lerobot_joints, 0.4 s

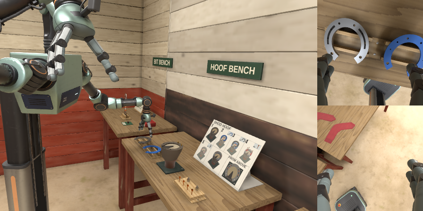R joints 42 100 113 -92 112 -46, 371 -541 635, 33 -34 -88, -54 -83 12, 126, tips 0 -75 146, 12 74 147, -12 74 147. L joints 13 40 80 36 -95 117, 467 508 129, -1 5 -100, 55 -84 -4, 126, tips 0 75 145, 12 -74 147, -12 -74 147. Torso joints 840. Base. Camera 504 -986 675, 3 97 -22, 100 -2 4
{"right_j1.pos": 41.9, "right_j2.pos": 100.4, "right_j3.pos": 112.5, "right_j4.pos": -92.1, "right_j5.pos": 112.3, "right_j6.pos": -45.6, "right_grip.pos": 100, "right_thumb_x.pos": 0.0, "right_thumb_y.pos": -74.9, "right_thumb_z.pos": 145.6, "right_index_x.pos": 11.5, "right_index_y.pos": 73.7, "right_index_z.pos": 146.7, "right_middle_x.pos": -11.5, "right_middle_y.pos": 73.7, "right_middle_z.pos": 146.7, "left_j1.pos": 13.0, "left_j2.pos": 40.0, "left_j3.pos": 80.2, "left_j4.pos": 36.2, "left_j5.pos": -95.4, "left_j6.pos": 116.7, "left_grip.pos": 100, "left_thumb_x.pos": 0.0, "left_thumb_y.pos": 75.1, "left_thumb_z.pos": 145.4, "left_index_x.pos": 11.5, "left_index_y.pos": -74.1, "left_index_z.pos": 146.5, "left_middle_x.pos": -11.5, "left_middle_y.pos": -74.1, "left_middle_z.pos": 146.5, "t1.pos": 839.6, "forward.pos": 0.0, "left.pos": 0.0, "turn_left.pos": 0.0}

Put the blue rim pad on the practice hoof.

{"right_j1.pos": 42.0, "right_j2.pos": 100.4, "right_j3.pos": 112.5, "right_j4.pos": -92.1, "right_j5.pos": 112.4, "right_j6.pos": -45.6, "right_grip.pos": 100, "right_thumb_x.pos": 0.0, "right_thumb_y.pos": -74.9, "right_thumb_z.pos": 145.6, "right_index_x.pos": 11.5, "right_index_y.pos": 73.6, "right_index_z.pos": 146.8, "right_middle_x.pos": -11.5, "right_middle_y.pos": 73.6, "right_middle_z.pos": 146.8, "left_j1.pos": 19.0, "left_j2.pos": 31.1, "left_j3.pos": 80.2, "left_j4.pos": 29.0, "left_j5.pos": -100.6, "left_j6.pos": 113.2, "left_grip.pos": 100, "left_thumb_x.pos": 0.0, "left_thumb_y.pos": 75.2, "left_thumb_z.pos": 145.4, "left_index_x.pos": 11.5, "left_index_y.pos": -74.1, "left_index_z.pos": 146.5, "left_middle_x.pos": -11.5, "left_middle_y.pos": -74.1, "left_middle_z.pos": 146.5, "t1.pos": 839.6, "forward.pos": -0.1, "left.pos": 0.1, "turn_left.pos": 0.0}
